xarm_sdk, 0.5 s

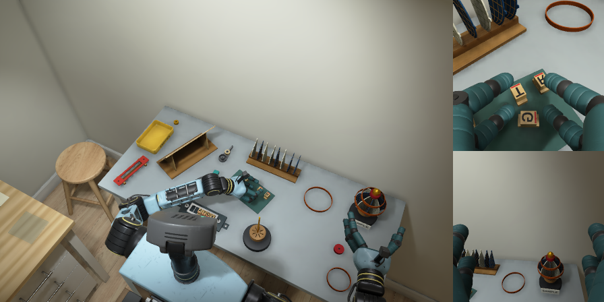R 369 -390 458, 98 19 -9, 18 -98 -7, 112, tips 19 -66 131, 19 66 131, -19 66 131, -19 -66 131. L 552 20 67, 60 -56 -57, -69 -73 0, 28, tips 19 22 131, 19 -22 131, -19 -22 131, -19 22 131. Base. Camera -180 -255 1366, 52 29 -80, 47 -88 -1
right.set_servo_cartesian([369.2, -389.8, 458.2, -141.2, -83.5, -28.1])
right.set_gripper_position(850)
right.move_thumb(18.6, -65.9, 131.2)
right.move_index(18.6, 65.7, 131.2)
right.move_middle(-18.6, 65.7, 131.2)
right.move_ring(-18.6, -65.7, 131.2)
left.set_servo_cartesian([552.3, 19.6, 66.8, -179.8, -55.0, -43.6])
left.set_gripper_position(213)
left.move_thumb(18.6, 22.1, 131.4)
left.move_index(18.6, -22.1, 131.0)
left.move_middle(-18.6, -22.2, 131.3)
left.move_ring(-18.6, 22.4, 131.1)
base.move(0.0, 0.0, 0.0)

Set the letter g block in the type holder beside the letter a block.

right.set_servo_cartesian([369.1, -389.9, 458.2, -141.6, -83.5, -27.8])
left.set_servo_cartesian([551.5, 20.4, 41.3, -179.8, -54.9, -42.7])
left.move_thumb(18.6, 21.6, 131.4)
left.move_index(18.6, -21.7, 131.3)
left.move_middle(-18.6, -21.7, 131.3)
left.move_ring(-18.6, 21.9, 131.0)
base.move(0.2, 0.2, 0.0)
